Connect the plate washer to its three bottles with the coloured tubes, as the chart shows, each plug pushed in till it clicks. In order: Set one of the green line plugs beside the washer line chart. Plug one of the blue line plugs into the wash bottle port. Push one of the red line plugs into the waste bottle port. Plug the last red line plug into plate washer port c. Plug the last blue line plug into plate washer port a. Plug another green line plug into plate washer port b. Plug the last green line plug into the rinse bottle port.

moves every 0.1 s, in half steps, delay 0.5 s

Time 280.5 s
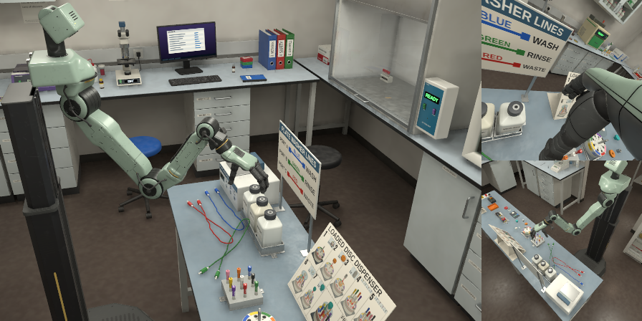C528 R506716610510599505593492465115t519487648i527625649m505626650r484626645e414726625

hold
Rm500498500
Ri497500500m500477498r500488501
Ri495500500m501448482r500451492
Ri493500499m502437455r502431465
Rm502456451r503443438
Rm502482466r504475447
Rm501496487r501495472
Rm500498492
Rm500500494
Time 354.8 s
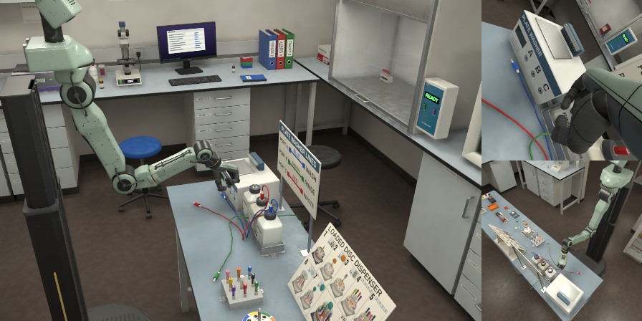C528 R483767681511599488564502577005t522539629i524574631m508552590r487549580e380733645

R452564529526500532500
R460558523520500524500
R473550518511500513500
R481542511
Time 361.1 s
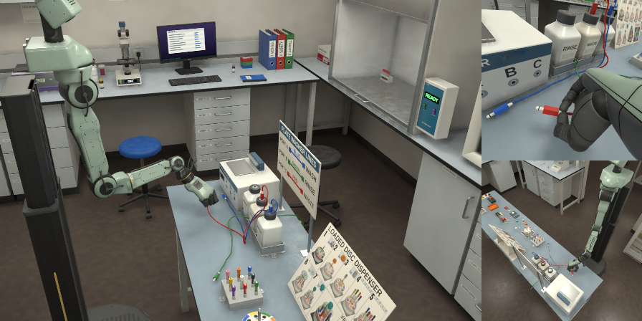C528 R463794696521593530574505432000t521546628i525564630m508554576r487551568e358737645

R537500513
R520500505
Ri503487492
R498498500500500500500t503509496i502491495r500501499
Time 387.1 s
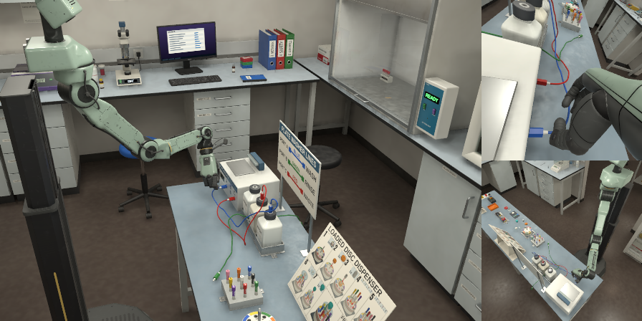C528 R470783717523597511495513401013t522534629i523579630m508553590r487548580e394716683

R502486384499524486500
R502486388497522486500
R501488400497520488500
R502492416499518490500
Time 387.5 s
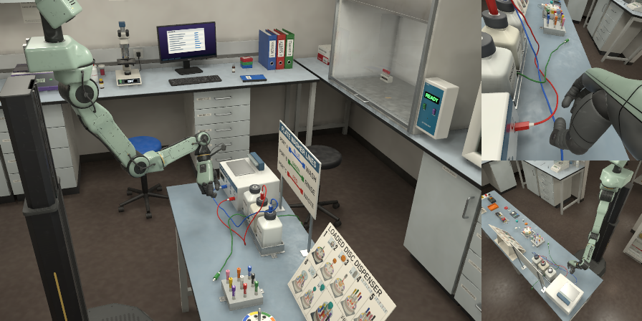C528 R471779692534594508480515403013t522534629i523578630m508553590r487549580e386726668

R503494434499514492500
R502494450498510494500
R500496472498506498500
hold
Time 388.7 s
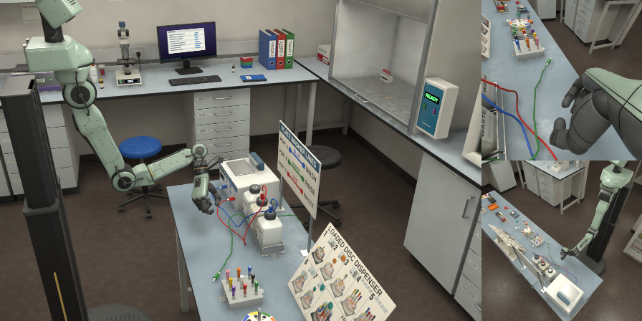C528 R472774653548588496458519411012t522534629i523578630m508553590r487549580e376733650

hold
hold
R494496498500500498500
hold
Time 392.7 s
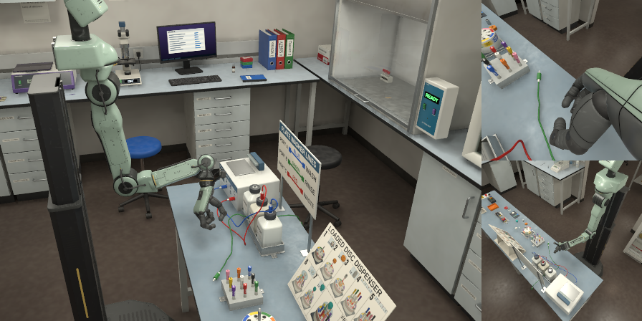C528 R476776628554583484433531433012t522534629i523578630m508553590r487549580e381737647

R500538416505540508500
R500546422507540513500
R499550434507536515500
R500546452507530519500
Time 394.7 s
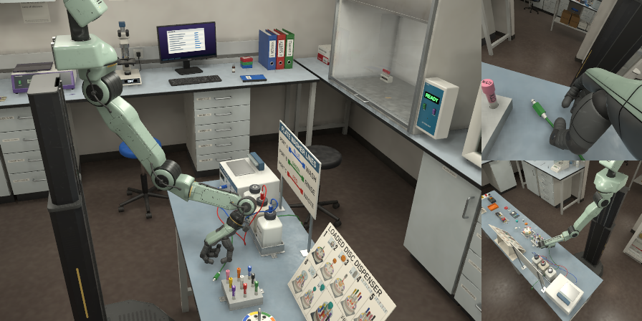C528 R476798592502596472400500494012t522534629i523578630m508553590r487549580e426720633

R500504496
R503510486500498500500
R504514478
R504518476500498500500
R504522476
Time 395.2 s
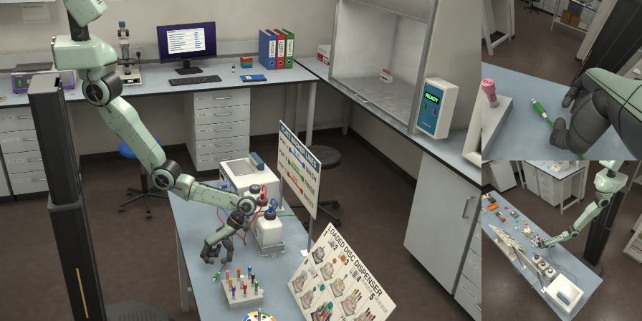C528 R477798592502596472400500494012t522534629i523578630m508553590r487549580e426720632

R501522482
R501522490
R500518496
R500512498
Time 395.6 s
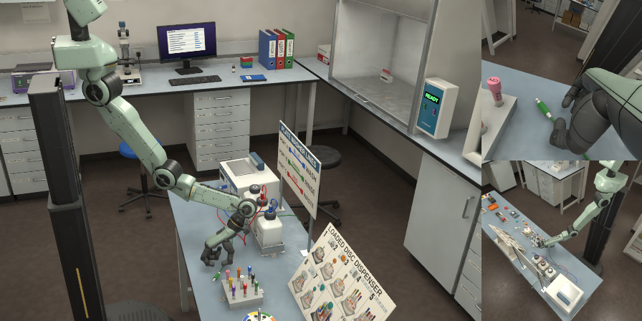C528 R477800589502596472400500493012t522534629i523578630m508553590r487549580e428719631

hold
hold
Ri500499500
Rt500503500i500496500
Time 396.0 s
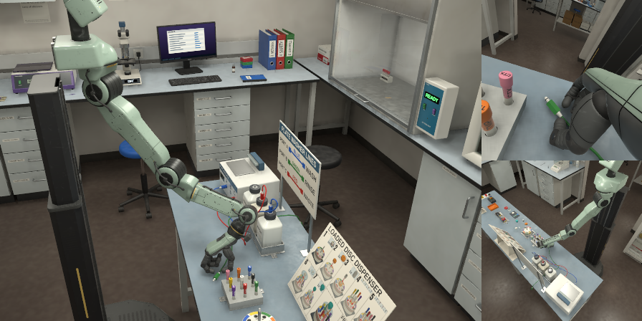C528 R478805585502596472400500493012t522534629i523578630m508553590r487549580e432715628

Ri501495500
Rt500504500i501495500
Ri501495500
Ri500495500
Rt500502500i500495500
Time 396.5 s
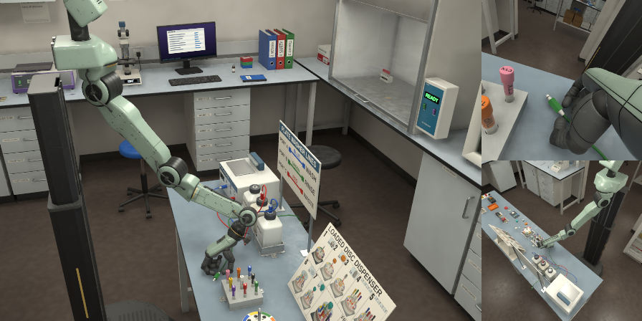C528 R478806585502596472400500493012t522535628i523578630m508553590r487549580e433714628

Rt500502500i499500500
Rt500499500i500499500
Rt500502499i501496498m500500499r500500499
Rt500505498i501493497m500499496r500500496
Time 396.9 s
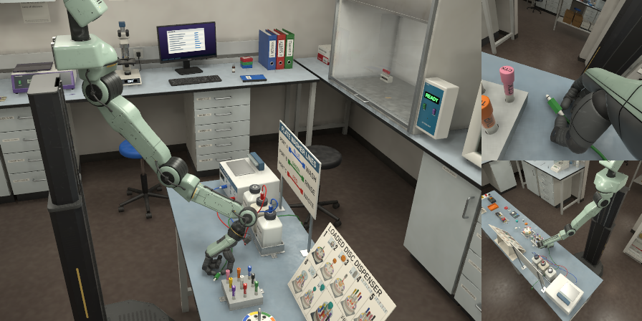C528 R478806585502596472400500493006t522538628i524573630m508553590r487549580e433714628

Rt500507498i501493497
R500500500t500504499i500497499m500500496r500500496
Rt500501500i500499500m500500496r500500497
Rt500501500m500500496r500500497
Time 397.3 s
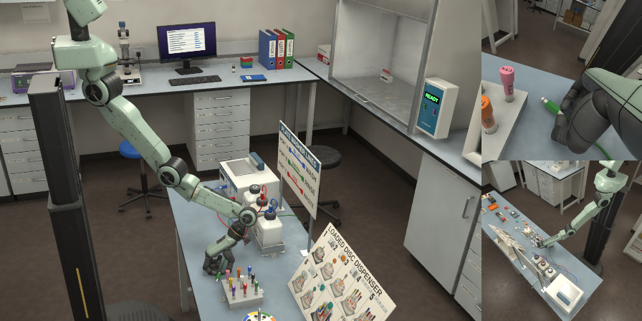C528 R478806585502596472400500493002t523540628i524569631m508553590r487549580e433714628

Ri500498500m500500496r500500497
Rt500502500m500500497r500501497
Rm500501497
R500498500t500503499i500497499r500502498
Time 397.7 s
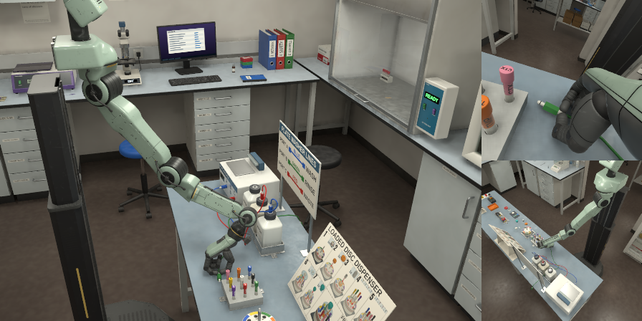C528 R478806585502596472400500493000t522543627i525564629m508552585r487549576e433714628

R500480500t501505498i501495498
R500458500t501506498i501494498m500500498r500501498
R500450500498496496500t501507497i501494497
R498452502497494492500t501509496i502492496m500501498r500501498
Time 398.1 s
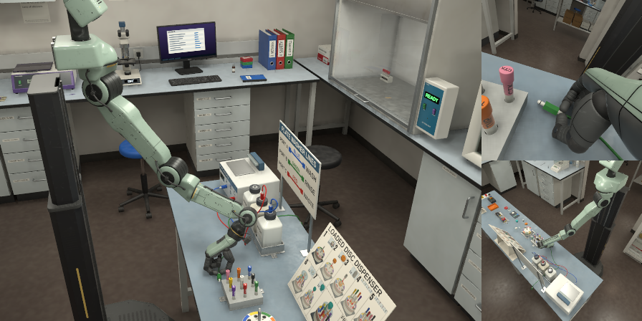C528 R478806585502596472400500493000t522543628i525564630m508552581r487549572e433714628

R496456504497494490500t500506497i501495497
R498458506493492485500t500505498i500496498m500500502r500499502
R499458510489488481500i500495498m500499504r500498503
R497458512488486479500t501506498m500499504r500499504
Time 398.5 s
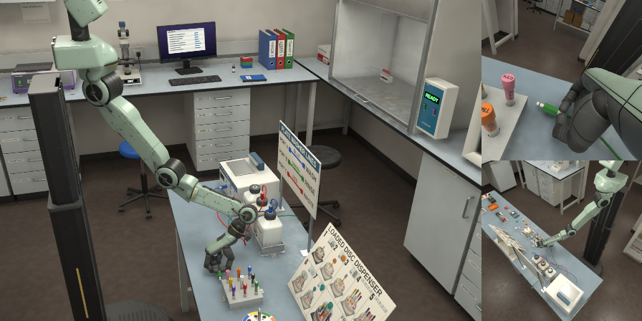C528 R478801585502596473400500493000t522543628i525563630m508553578r487551569e430717629

R497450516486486477500t501504498i501496498m500499504r500499503
R500434526482484477500r500499503
R505420536476482476500m500500503
R509412547472482478500
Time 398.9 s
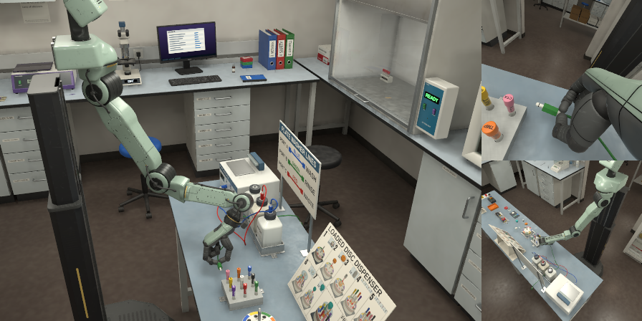C528 R478792585510595471401507488000t522544628i526563630m508554576r487552568e419724633

R512406555470482478500
R514406559468484478500
R514406559467486480500
R514408561467488480500
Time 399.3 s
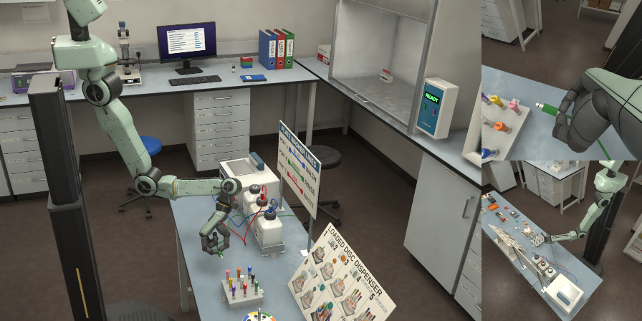C528 R478779589531587463406523475000t522543629i525563631m508552582r487549573e405731639

R515408563465490479500
R517408563465492479500
R517406563467492480500m500500501r500500501
R516408561468490476500
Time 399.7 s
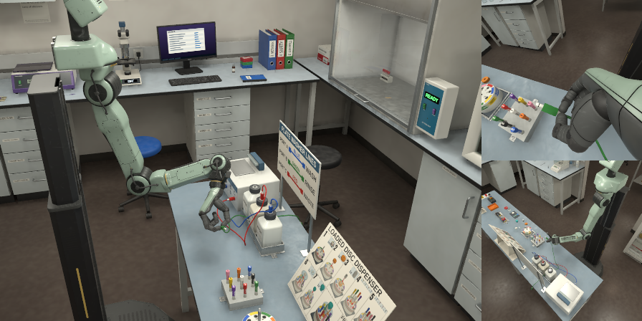C528 R481761598548573452414530459000t522543629i525563631m508553584r487549574e396734645

R514412559466486471500
R512414557464482471500
R510412557464478471500
R510410557464478471500
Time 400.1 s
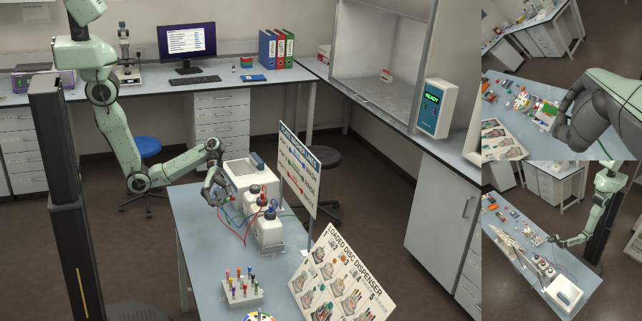C528 R485737612563549440423530443000t522543629i525563631m508553584r487549574e394734650

R510410557466480471500
R512410557468480474500
R512406557470482476500
R510402557476484478500
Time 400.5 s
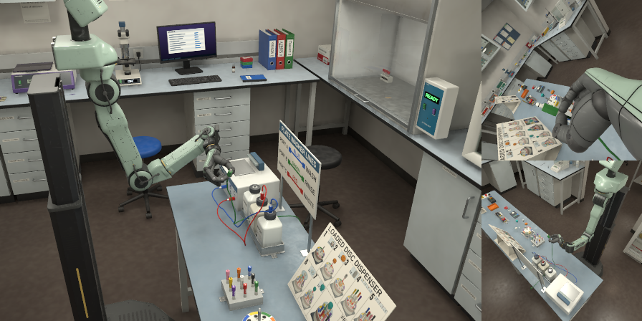C528 R489717625576521439435527429000t522543629i525563631m508553585r487549575e392734654

R510400555479486482500
R510400551487492489500
R511402545494496494500
R509410537
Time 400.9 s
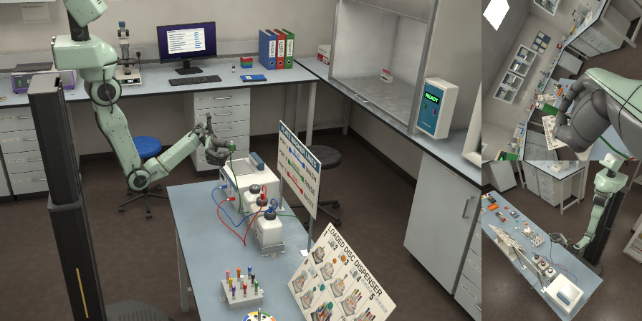C528 R491696638586492449451518415000t522543629i525563631m508553585r487549575e390735656

R508420531
R506426523m500500499
R507428517r500500499
R507430515m500500498
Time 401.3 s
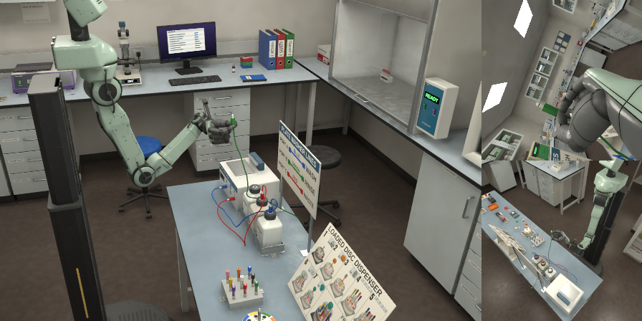C528 R494673650588475459461511409000t522543629i525563631m508553585r487549575e395733661

R507430513
R507430509r500501499
R508430505
R506430500
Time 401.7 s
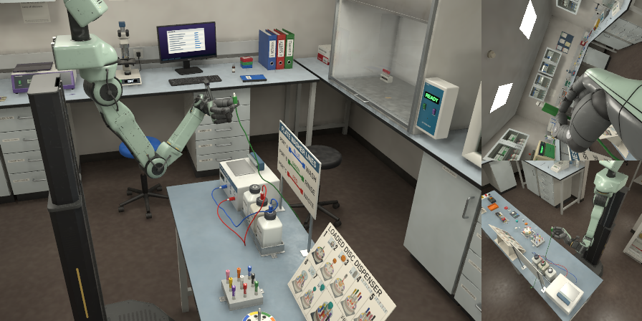C528 R496655657588474460461511408000t522543628i525563631m508553585r487549575e406728670

R506430500
R506430500
R506430502
R504430502
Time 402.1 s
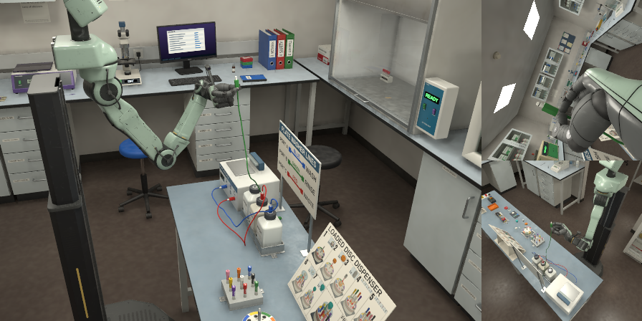C528 R497640660588474460462511408000t522543628i525563631m508553583r487549574e415721678

R502430502
R502428500
R502428500
R500430500
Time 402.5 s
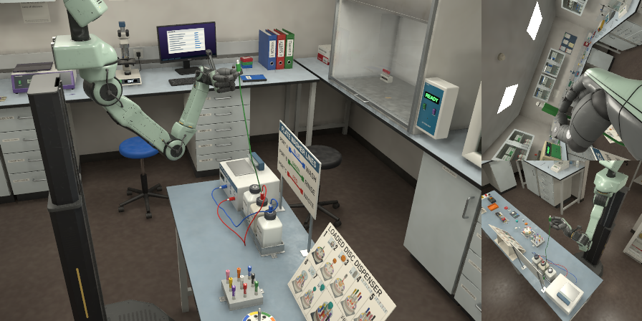C528 R499626660588474460462511408000t522543628i525563631m508553583r487550573e425713684

R500434500
R500440500
R500450500t500506498i500495498m500500498r500500498
R500472500i501495497m500500497
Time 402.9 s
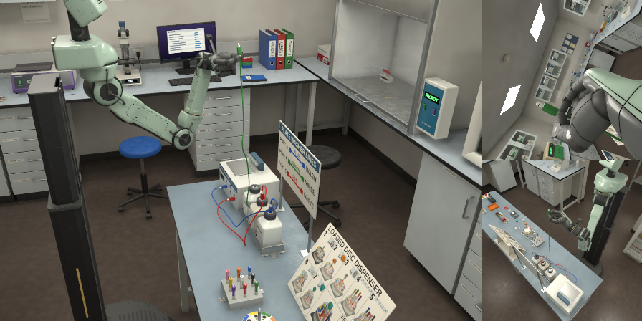C528 R500611660588474460462511408000t522544628i525563631m508553583r487550573e433702690

Ri501494497m500500497r500501497
Rt501507497m500501497
Ri501493496m500501497r500501498
Rr500501498
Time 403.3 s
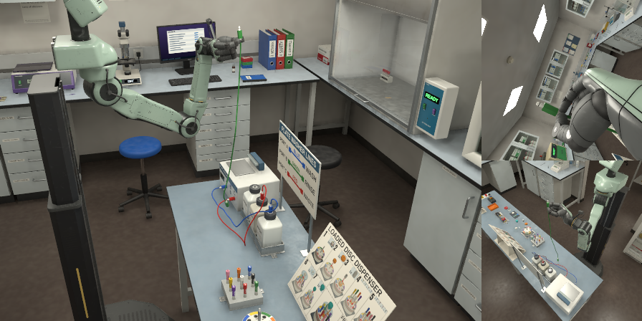C528 R500594660588474460462511408000t522544628i525563631m508553583r487550573e440691695

Rm500500498
R498500500
hold
hold
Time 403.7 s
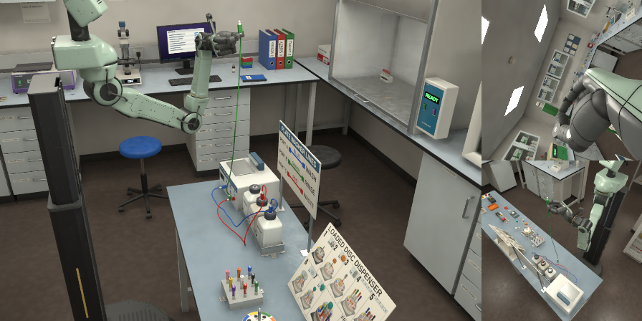C528 R500590660588474460462511408000t522544629i525563631m509553579r487551570e442688696

hold
hold
hold
hold
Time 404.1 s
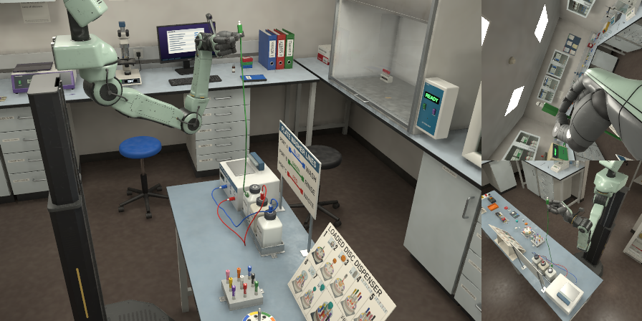C528 R500590660588473460462511408000t522544629i525563631m509554576r487552568e442689696

hold
hold
hold
hold
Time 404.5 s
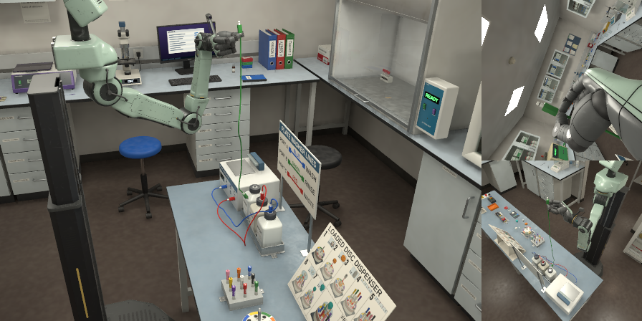C528 R500590660588473460462511408000t522544629i525563631m509554576r487552568e442689696

hold
hold
hold
hold
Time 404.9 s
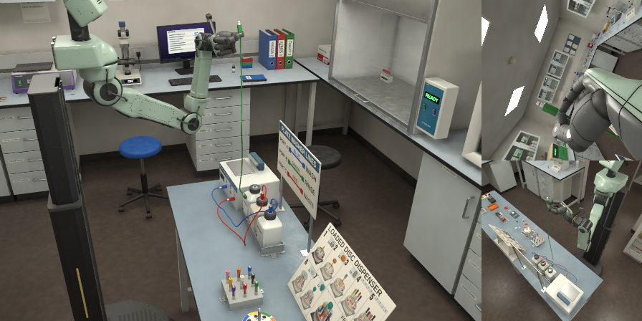C528 R500591660588473460462511408000t522544629i525563631m509554576r487552568e442689696

hold
hold
hold
hold
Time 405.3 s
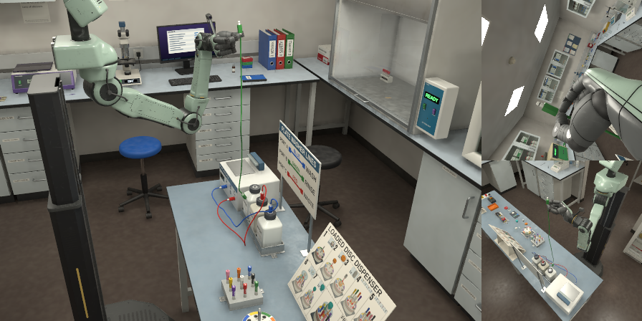C528 R500591660588473460462511408000t522544629i525563631m509554576r487552568e442689696

hold
hold
hold
hold
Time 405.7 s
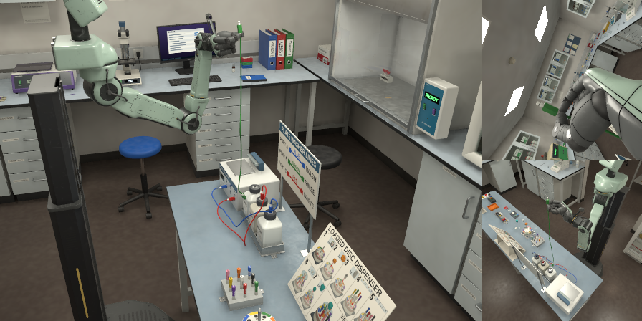C528 R500591660588473460462511408000t522544629i525563631m509554576r487552568e442689696

hold
hold
hold
hold
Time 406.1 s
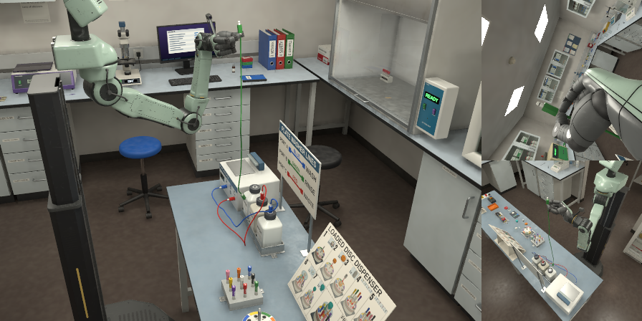C528 R500591660588473460462511408000t522544629i525563631m509554576r487552568e442689696

hold
B495500500
B484500500
B471500500
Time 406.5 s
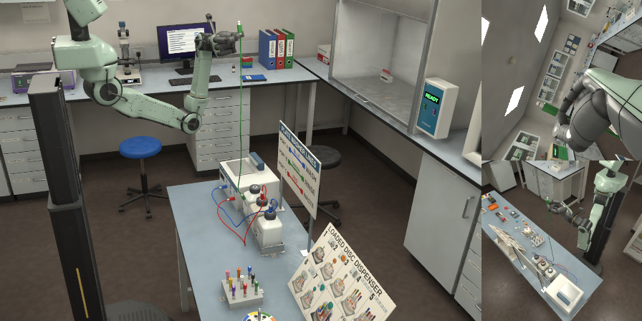C528 R500591660588473460462511408000t522544629i525563631m509554576r487552568e442689696

R484494495 B463500500
B463500500
R492496497 B472500500
B487500500
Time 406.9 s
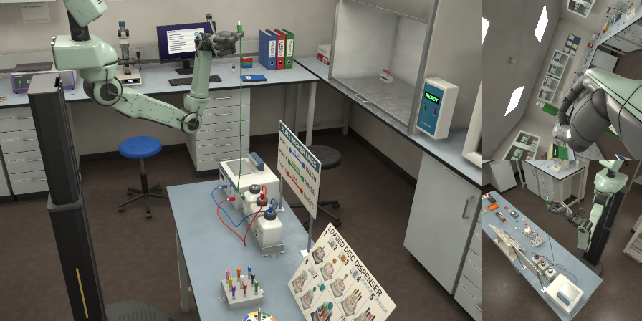C528 R500591660588473460462511408000t522544629i525563631m509554576r487552568e441689696

hold
hold
hold
hold
